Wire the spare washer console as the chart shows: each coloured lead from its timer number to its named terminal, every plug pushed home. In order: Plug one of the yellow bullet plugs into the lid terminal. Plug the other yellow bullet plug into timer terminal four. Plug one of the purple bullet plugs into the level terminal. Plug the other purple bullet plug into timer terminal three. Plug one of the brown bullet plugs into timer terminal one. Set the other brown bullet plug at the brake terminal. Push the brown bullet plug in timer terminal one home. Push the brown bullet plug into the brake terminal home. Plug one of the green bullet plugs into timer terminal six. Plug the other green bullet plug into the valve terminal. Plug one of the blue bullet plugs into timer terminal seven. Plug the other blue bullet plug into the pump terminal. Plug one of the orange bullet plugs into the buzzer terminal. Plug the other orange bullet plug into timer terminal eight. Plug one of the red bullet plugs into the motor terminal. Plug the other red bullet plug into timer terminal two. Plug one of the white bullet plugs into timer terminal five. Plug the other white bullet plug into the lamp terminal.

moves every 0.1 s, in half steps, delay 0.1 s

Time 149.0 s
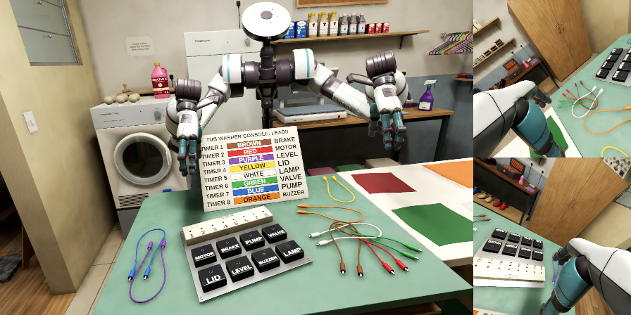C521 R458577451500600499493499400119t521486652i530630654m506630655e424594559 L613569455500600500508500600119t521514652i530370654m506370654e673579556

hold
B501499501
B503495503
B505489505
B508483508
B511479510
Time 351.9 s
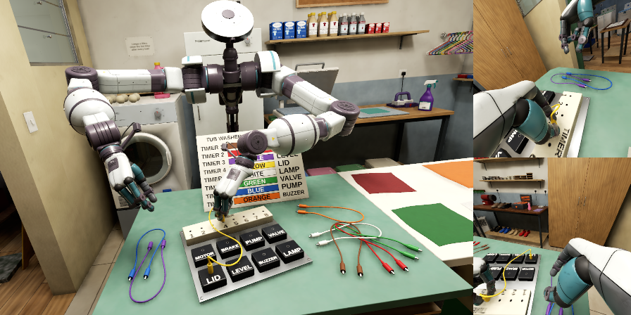C521 R430593414550587506511500401014t522534653i523582655m509554592e338512528 L480619433481598504541505591000t524456653i526429655m509444579e602563511

hold
Li505527489
Lt503473489
hold
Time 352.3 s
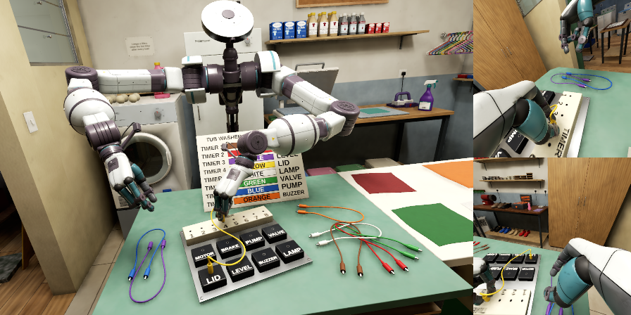C521 R430592414550587506511500401014t522534653i523582655m509554592e338512528 L480619433481598503541505591000t524455653i525429655m509444579e602563511

hold
hold
L500510500
L500514500
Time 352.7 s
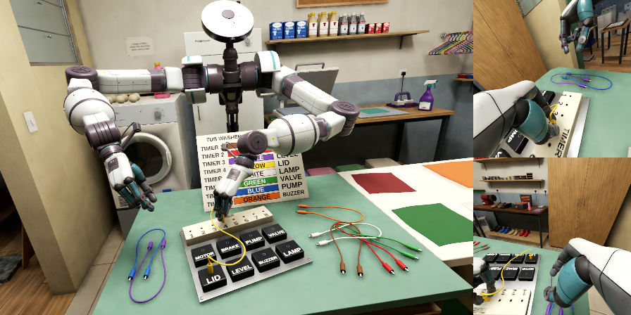C521 R430592414550587506511500401014t522534653i523582655m509554592e338512528 L480619433481598503541505591000t524455653i525429655m509444579e602563511

L502516500
L502520500
L502522500
L502524500
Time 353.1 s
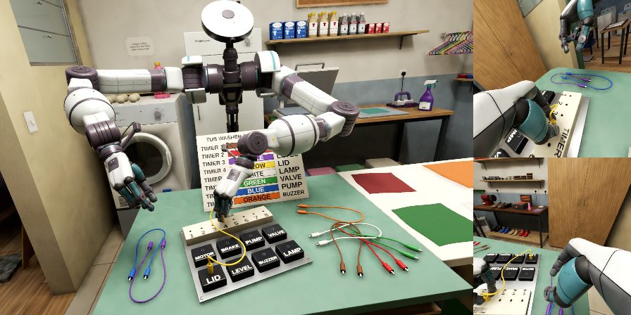C521 R430592414550587505511500401014t522534653i523582655m509554592e338512528 L480620433480598503541505591000t524455653i525428655m509444579e602564511

L500524500
L500524500
Lt501473490i505528488
hold
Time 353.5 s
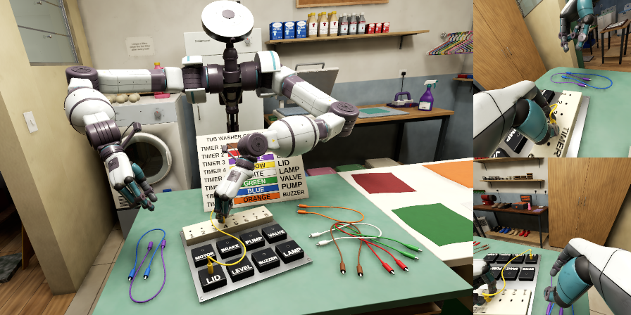C521 R430592414550587505511500401014t522534653i523582655m509554592e338512528 L480621433480598503541506591000t524455653i525428655m509444579e602564512

hold
hold
L500514500t501479493i504521492
L498504500500500500500t500493498i501507498
L498504500t500501500i500500499
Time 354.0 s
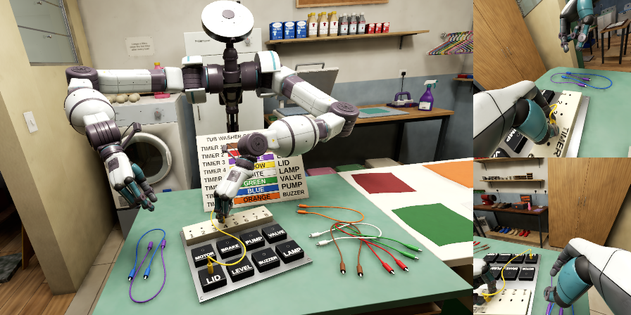C521 R430593414550587506511500401014t522534653i523582655m509554592e338512528 L480620433480598503541505591000t523455653i524429655m509444579e602564511

L498504500i499499500
L500500500i500499500
L500492500t500500499i500499500
L502482500t501502500i500498500e504484496
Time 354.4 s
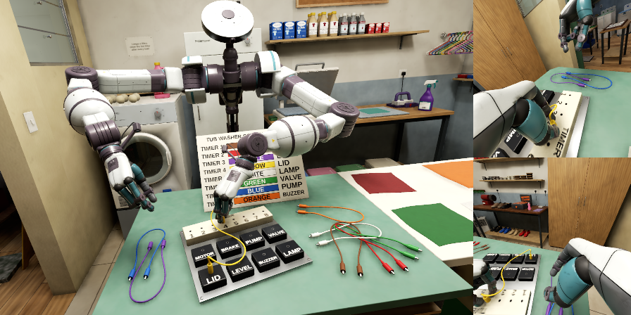C521 R429592414550587506511500401014t522534653i523582655m509554592e338512528 L479620433480598503541506591002t523458653i524426655m509444579e602565512

L502470500t500506500i499493500m500502503
L506452500t500509500i499491500m500500505
L508434498t499506500i499494500m500501510
L514414499502498500500t499503500e516454493
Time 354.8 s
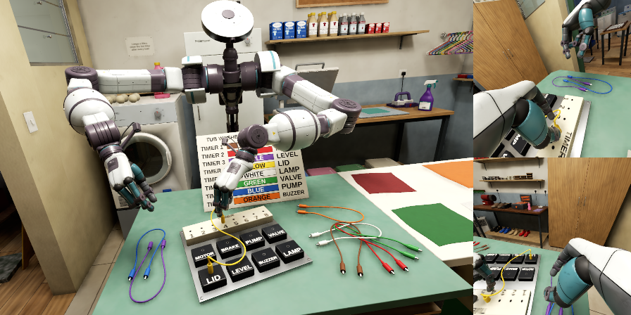C521 R430592414550587506511500401014t522534653i523582655m509554592e338512528 L481610433480598503541506591013t522465653i523418655m509445584e604559511

Re502492498 L520402501504494502500m500499505e522448495
L534398502506484508500m500500503e532454508
L548404505507474514500m500500503e541468520
L564424507509464523500e552486535
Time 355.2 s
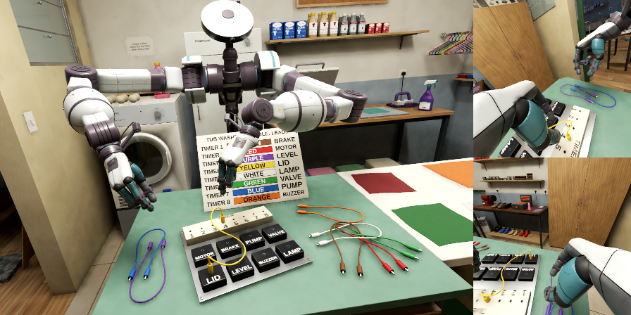C521 R429592414550587505511500401014t522534653i523582655m509554592e338511527 L486591433476597503532505594014t522466653i523418655m509445590e608551511

L571450512511456527500m499500502e560504547
L569474512510456529500e555518551
L559488511507460526500m500500501e547522551
L544500508503470518500
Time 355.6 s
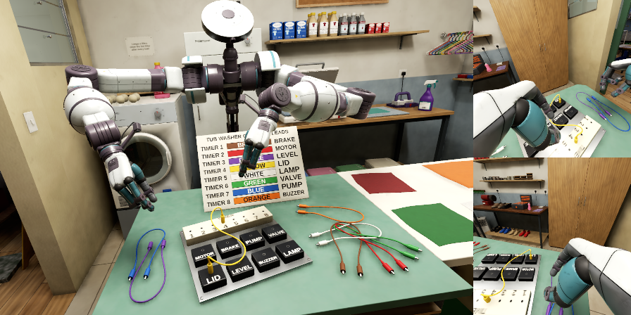C521 R430592414550587505511500401014t522534653i523582655m509554592e338511527 L500580435457590499501502600014t522466653i523418655m508446592e620551520

L526500505501482510500
L510502503502492504500
L502504500
L500502498500500500500
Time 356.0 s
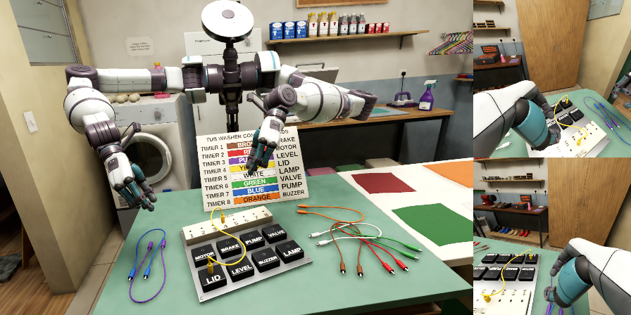C521 R429592414550587506511500401014t522534653i523582655m509554592e338511527 L504580436451587494489500599014t522466653i523418655m509446593e625554526

hold
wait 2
Rt500499500i500502500
Rt500489502i499514502
Rt499472502i498528502
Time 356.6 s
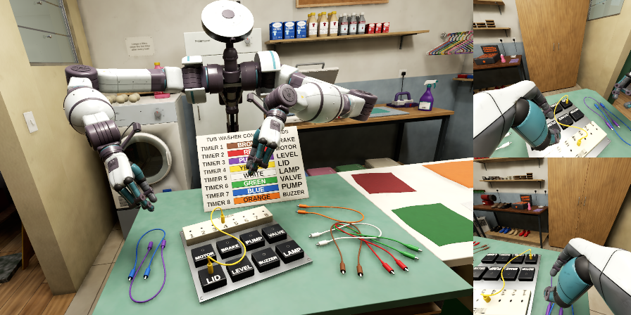C521 R430592414550587506511500401014t522534653i523583655m509554592e338511527 L505580436451587494489500599014t522466653i523418655m509446593e625554526

Rt500464500i498540498
Rt501465497i500530497
Rt501477496i501519496
hold
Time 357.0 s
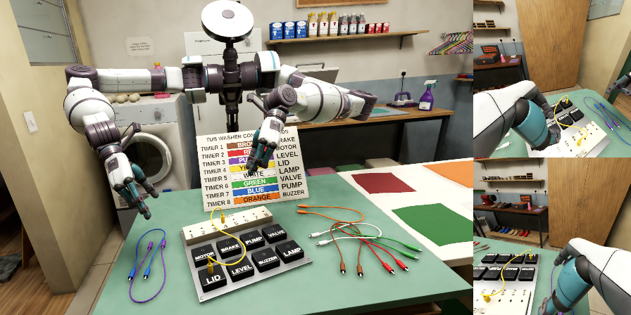C521 R430592414550587506511500401070t521498655i521623655m509554592e338511527 L504580436451587494489500599014t522466653i523418655m509446593e625554526

hold
Ri500501500
Rt500506501i500499500
R500502502500504500500t500510501i500496501
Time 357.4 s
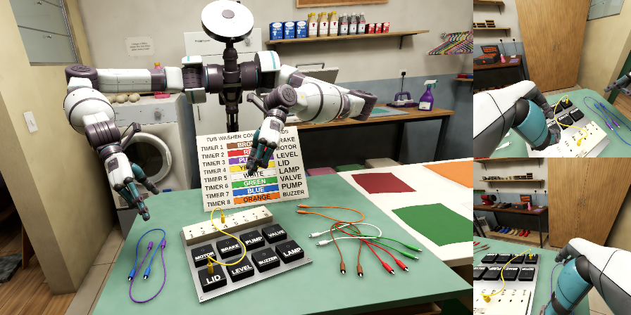C521 R429592414550587506511500401085t522486652i522630653m509554592e338511527 L504580436451587494489500599014t522466653i523418655m509446593e625554526

R498504502500510502500t499512501i499493501e496502506
R498506504500514506500t499511500i499491501e494508508
R498510506500518508500t500511500i500490501
R497512510500522508500t500511500i500490500
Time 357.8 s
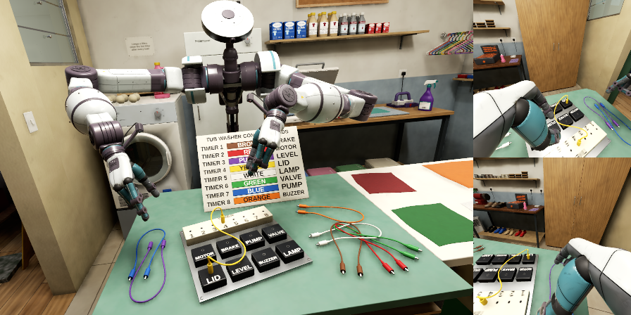C521 R429593414548588503505500400068t521500653i521622654m509554592e337511528 L504580436451587494489500599014t522466653i523418655m509446593e625554526

R495514510501528510500t500509499i500489500
R493516510501534512500t501510494i500489500
R493516512501536512500t502511486i500490495
R495518512503538512500t502511482i501490489
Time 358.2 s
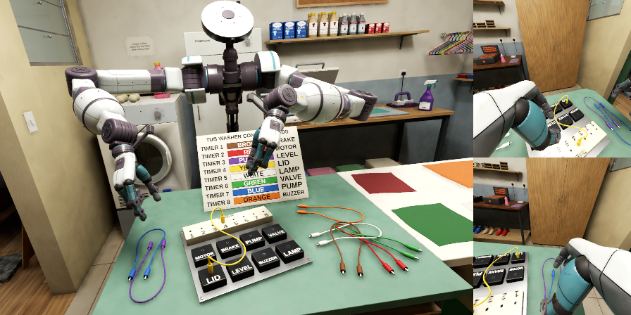C521 R428597416541591493481500402045t522515649i521606654m509554592e337513529 L504580436451587494489500599014t522466653i523418655m509446593e625554526

R495518512503538514500i502490484e517500475
R495518510503538514500t501506493i503491486e522496469
R495518510505538512500t500506498i502491492e526496465
R495522512509538513500t500505499i500499501e530496460
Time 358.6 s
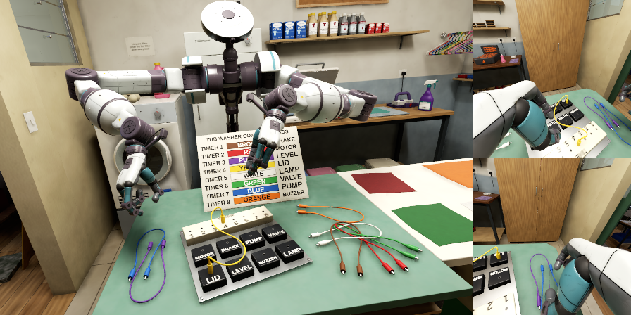C521 R426600418531594485457500410029t524524634i524593638m509554592e339513525 L504580436451587494489500599014t522466653i523418655m509446593e625554526

R495520510509538513500t500496501i500499499e537496454
R495524510509538513500t500498500i500498499e541498452
R495522510509538513500t500501500i500499498e545496450 L500498500
R495524510511540513500i500498500
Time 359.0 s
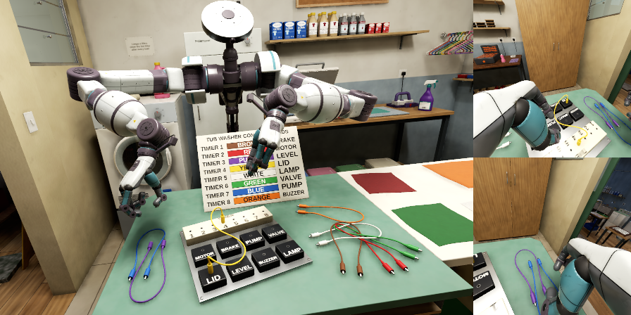C521 R424605420518597483431500428025t524526634i525589635m509554592e348512514 L504580436451587494489500599014t522466653i523418655m509446593e625553526

R493530512513540511500t501504499i501495499
R496526508514538509500t501509498i502489497m500500496
R495528510514538509500t500501500i500501500m499500500
R493530510516538509500i499504501e548508457
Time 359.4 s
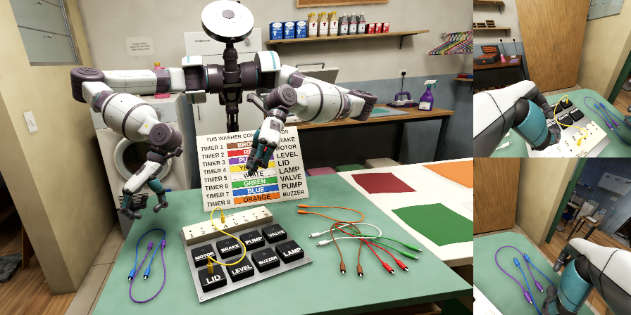C521 R422610422509599486415500448017t525531632i526583634m509555592e355514507 L504580436451587494489500599014t522466653i523418655m509446593e625554526

R493532510516538507500m500500503e546508460
R496536508514534505500e542516466
R496544508512530505500t500499500e538524470
R494544506510526503500e531524476
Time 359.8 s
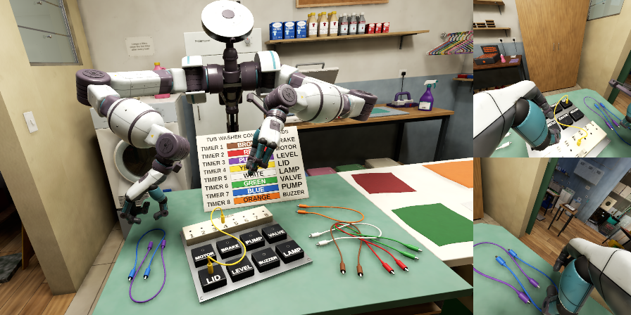C521 R421617424502600494404500473020t524530633i525587635m509554593e364517500 L505580436451587494489500599014t522466653i523418655m509446593e625554526

R494544506510522503500
R498532502506514502500
R500526502
R500520502
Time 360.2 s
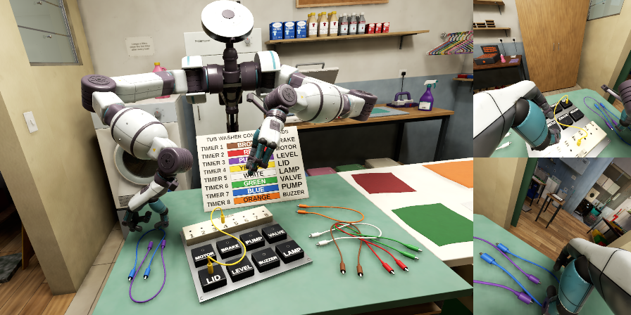C521 R419626425500600500401500489021t524529633i525587635m509554593e369523495 L504580436451587494489500599014t522466653i523418655m509446593e625554526

R500516502
R500512500
R500508500
R500504500
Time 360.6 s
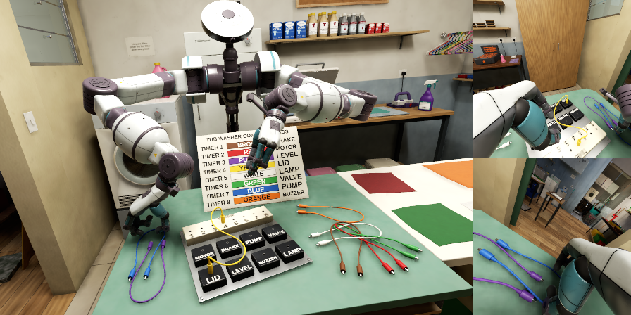C521 R419629425500600500401500489021t524529633i525587635m509554593e370524495 L504580436451587494489500599014t522466653i523418655m509446593e625554526

hold
hold
Rt500501500i500499500
R500504500t500504500i501495500
R502508500t500505500
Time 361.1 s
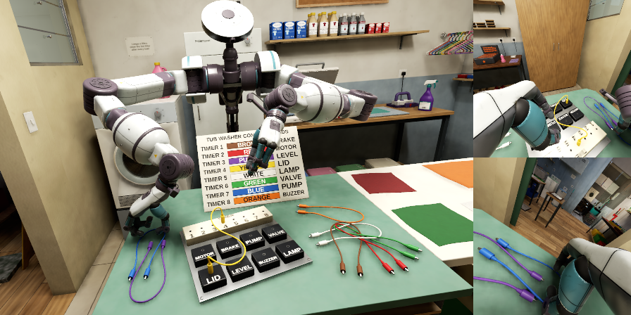C521 R419630425500600500401500489020t524530633i525586635m509554593e370524495 L504580436451587494489500599014t522466653i523418655m509446593e625554526

R502512500500502500500i501495500
R502510502
R502512502t500501500
R502512502t500501500
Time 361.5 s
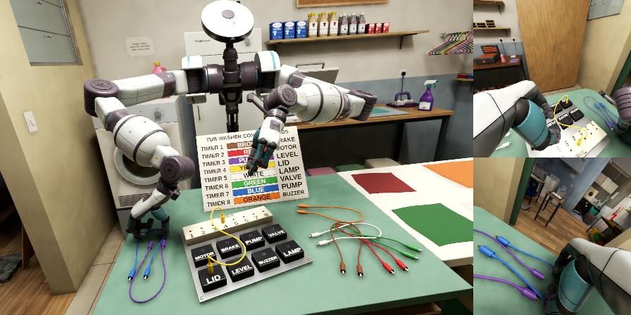C521 R420632425500600500401500490013t524534633i526581635m509554593e371526494 L504580436451587494489500599014t522466653i523418655m509446593e625554526

R500512502t500500499i500497499m500500499
R500510500t500499500i499500500m499500500e504498498
R500512500t500501500i500501500
R500510500
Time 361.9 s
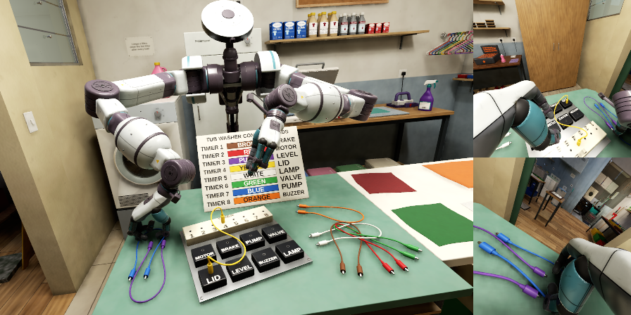C521 R420634426500600500401500490012t524535633i526579635m508554593e371527494 L504580436451587494489500599014t522466653i523418655m509446593e625554526

R500514500
R500512498m501500500
R500500500
Rt500501500i499500501
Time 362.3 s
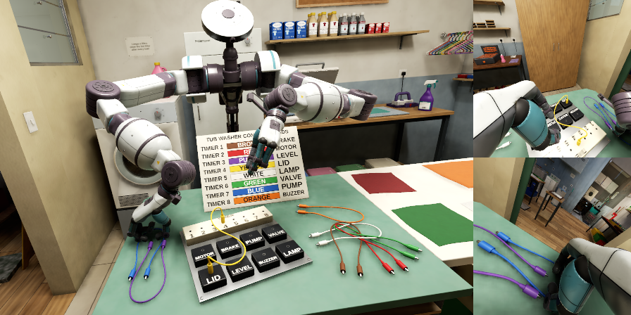C521 R420636426500600499401500490011t524536633i526580634m508554593e372527494 L504580436451587494489500599014t522466653i523418655m509446593e625554526

Rt500503499i500498500m500500497
Rt500505498i500496499m500499496
Rm500499496
Rt500503499i500497499m500500496
